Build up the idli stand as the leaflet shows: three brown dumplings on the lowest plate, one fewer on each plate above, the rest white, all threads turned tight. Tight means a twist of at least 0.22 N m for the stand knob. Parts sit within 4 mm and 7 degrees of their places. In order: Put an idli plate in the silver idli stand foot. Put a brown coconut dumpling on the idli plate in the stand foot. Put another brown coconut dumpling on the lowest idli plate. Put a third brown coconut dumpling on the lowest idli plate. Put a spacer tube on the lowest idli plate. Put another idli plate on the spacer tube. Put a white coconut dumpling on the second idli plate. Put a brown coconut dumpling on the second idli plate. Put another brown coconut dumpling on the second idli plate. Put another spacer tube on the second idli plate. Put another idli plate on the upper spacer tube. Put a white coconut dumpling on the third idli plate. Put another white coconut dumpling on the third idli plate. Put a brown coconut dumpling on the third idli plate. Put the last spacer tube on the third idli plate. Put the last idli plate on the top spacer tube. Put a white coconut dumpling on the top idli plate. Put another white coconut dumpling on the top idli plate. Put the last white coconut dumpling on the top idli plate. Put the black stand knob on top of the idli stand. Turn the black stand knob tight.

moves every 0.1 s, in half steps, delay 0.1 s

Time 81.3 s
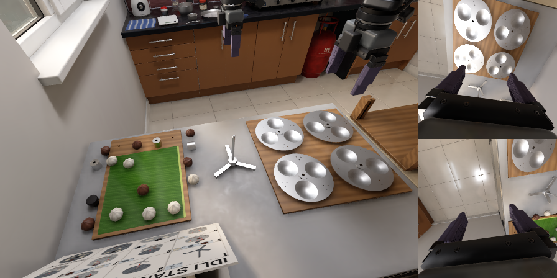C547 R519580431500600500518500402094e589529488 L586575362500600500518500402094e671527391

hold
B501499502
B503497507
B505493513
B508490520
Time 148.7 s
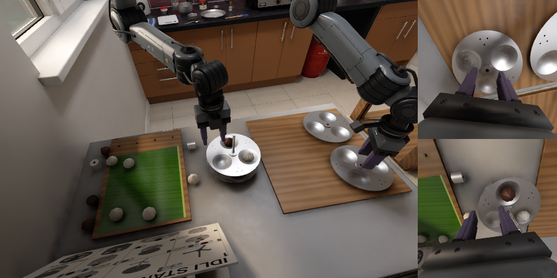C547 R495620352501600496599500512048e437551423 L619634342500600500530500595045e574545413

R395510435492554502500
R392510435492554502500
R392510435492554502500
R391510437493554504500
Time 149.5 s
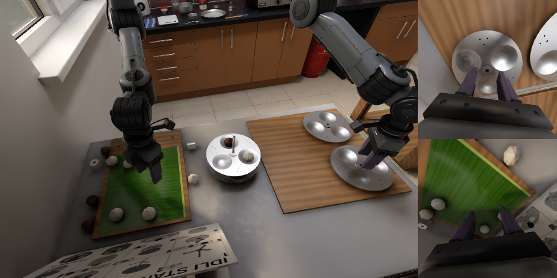C547 R447624324490599489575500434055e438551417 L619634342500600500530500595045e574545413

R391508437495554507500
R391508437495554507500
R392508439496554506500e483488424
R394510443497552508500e481482416
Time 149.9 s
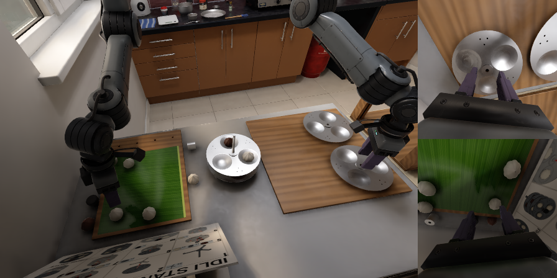C547 R424626310482598492541500409055e436549401 L619634342500600500530500595045e574545413

R406522448497546508500e488476412
R425534456498538505500
R456536475499522503500
R485530492
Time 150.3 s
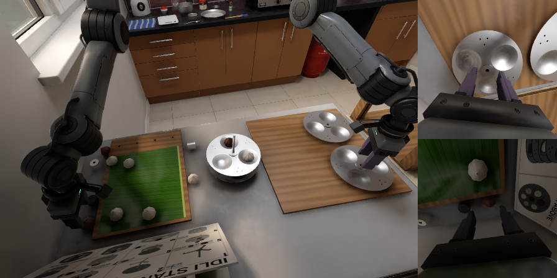C547 R407633301477597497514500401055e435544384 L619634342500600500530500595045e574545413

R499520503
R501508502500500500500
hold
hold
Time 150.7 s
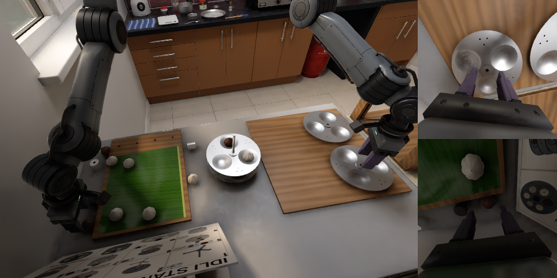C547 R407635301476597497514500401055e435543382 L619634342500600500530500595045e574545413

hold
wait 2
R502500499500500496500
R505498497501498488500
R509496496504494476500
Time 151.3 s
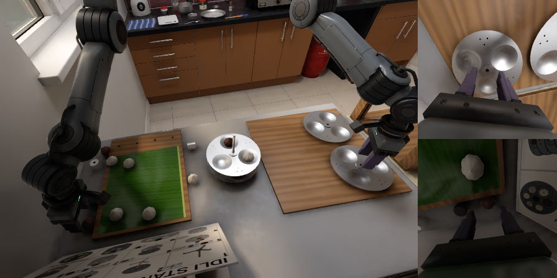C547 R407635301479598497514500401055e435543382 L619634342500600500530500595045e574545413

R509500496507494468500
R507522496505496473500
R505542497501496484500
R504542500501498493500
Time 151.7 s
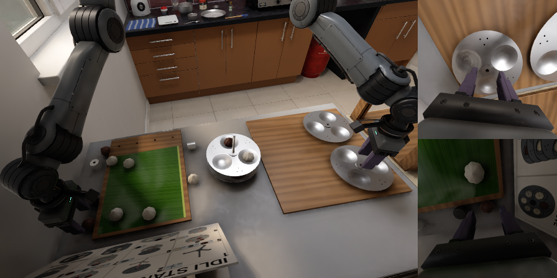C547 R409638300498600500518500402055e433539374 L619634342500600500530500595045e574545413

R500528500501500497477
R499512498
hold
hold
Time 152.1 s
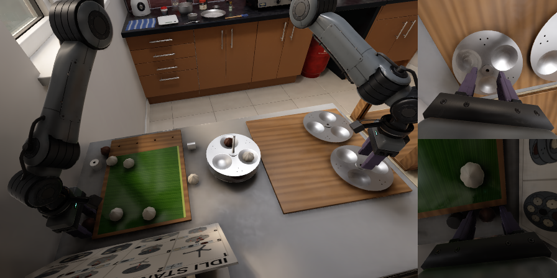C547 R409644300500600500518500402045e431535370 L619634342500600500530500595045e574545413

hold
hold
hold
hold
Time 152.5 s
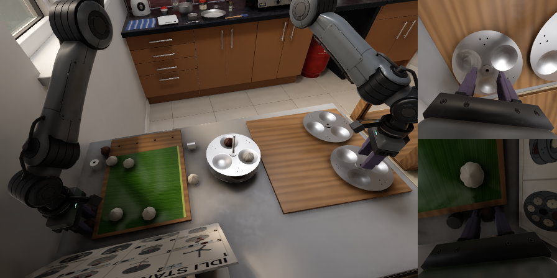C547 R409644300500600500518500402033e431535370 L619634342500600500530500595045e574545413

R500498500
R500488500
R503472501
R512452503499490503500
R530440503498478505500
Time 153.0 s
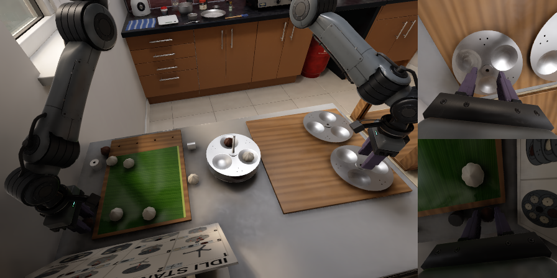C547 R409639300500600500519500402033e435540377 L619634342500600500530500595045e574545413

R558452505499460507500
R581474507497444508500
R594488510495434509500
R596494513494432510500
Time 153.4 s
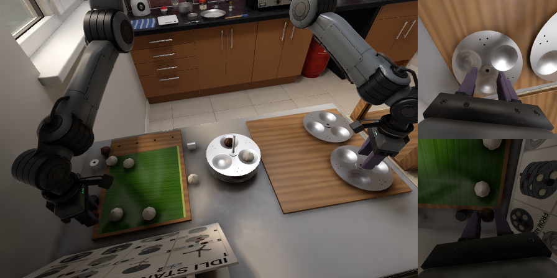C547 R423630301495600497551500414033e439546390 L619634342500600500530500595045e574545413

R594494514491432509500
R593494517490434507500
R590494521491434504500
R589494523491432504500e483506537
